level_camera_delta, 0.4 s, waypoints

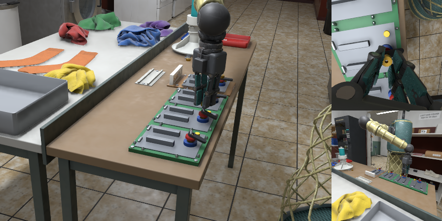R 137 432 1014, 0 100 0, 72 0 -69, 18. Camera 515, 2 42 91, 100 -5 0

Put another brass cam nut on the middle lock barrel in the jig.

R500512502500500500482
